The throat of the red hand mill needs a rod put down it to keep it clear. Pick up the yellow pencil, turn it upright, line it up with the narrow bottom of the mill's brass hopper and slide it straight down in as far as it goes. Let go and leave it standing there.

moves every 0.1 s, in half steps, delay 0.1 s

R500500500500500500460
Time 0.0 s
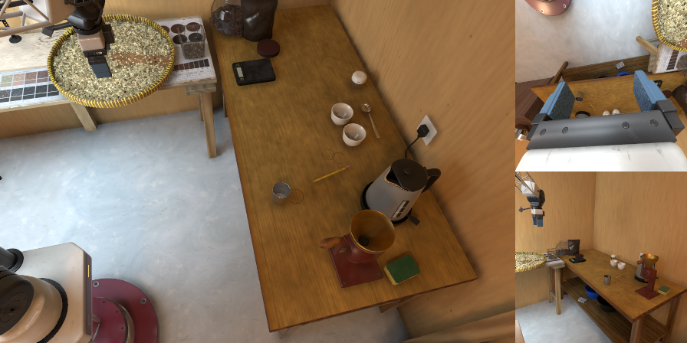C559 R404674435500600500477500597094e341574301

R511504498500500500460
R529512496500500500460
R553520494
R576528492500498500460
R594534488500498500465
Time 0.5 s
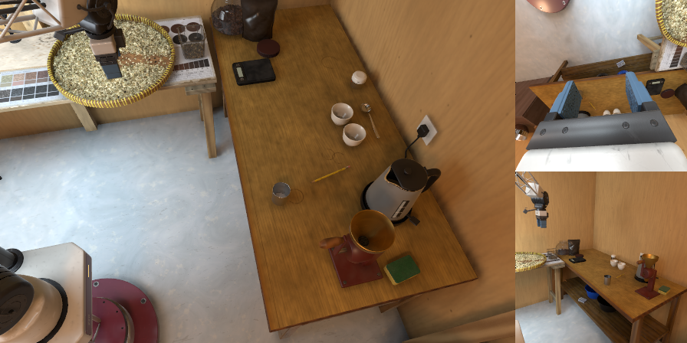C559 R412677435500600500477500597064e343575303

R606538486500498500500
R612542486501496498500
R614542485501496498500
R614544485500496500500
R614544485498496499500
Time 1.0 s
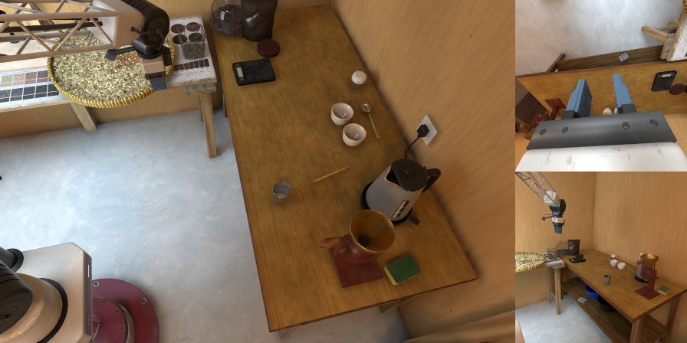C559 R444689430499600500473499596036e356577317

R614548487499494497500
R614548487
R612548486501496498500
R612548486500496500500
R612552486500496500500
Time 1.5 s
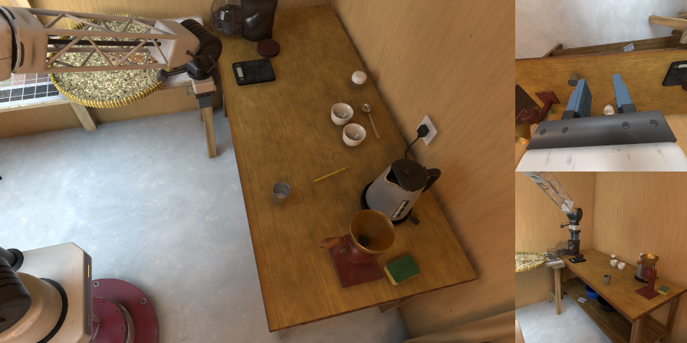C559 R475702426499600500469500595036e374582329

R612554486501496498500
R609554487501494498500
R609554487
R607556486499496497500
R607558486499496497500
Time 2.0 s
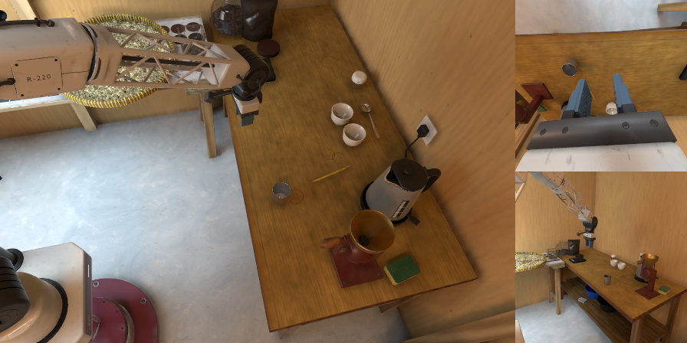C559 R505716423500600500465500594036e396591339

R607560488501496498500
R605564488500496500500
R603566487500494500500
R602568489501494498500
R600572488501496498500
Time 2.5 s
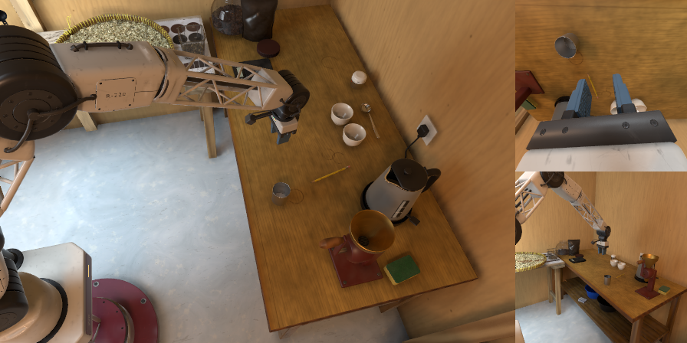C559 R533734419499600500461500592036e419605347

R596576489501496498500
R593578490501496498500
R591582491501496498500
R584588491500496500500
R577592492
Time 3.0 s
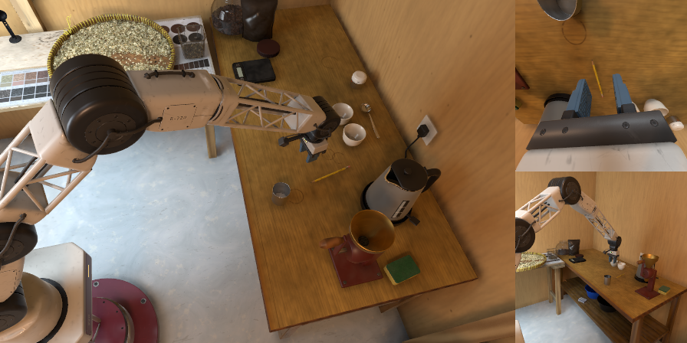C559 R558755416499600500458500591036e441623352

R567588493501498498500
R553580494
R537564499
R522546499
R511524500
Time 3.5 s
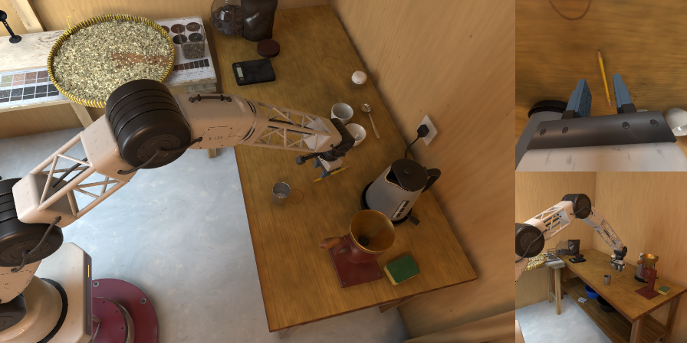C559 R570774414500600500457500590036e455638355

R504508500
hold
hold
R496520500
R493540502
R495554502
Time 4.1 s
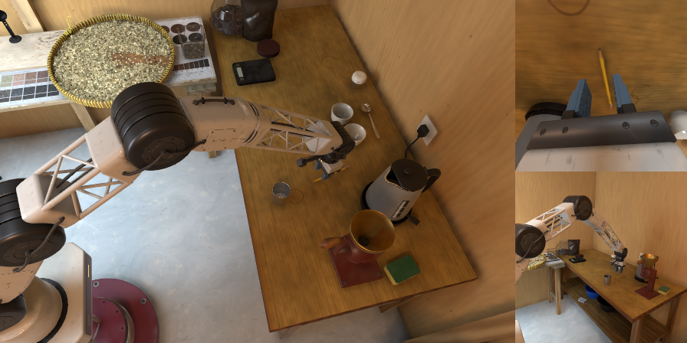C559 R570778414500600500457500590036e456640356

R499552504
R497542501
R500528500
R500516500
hold
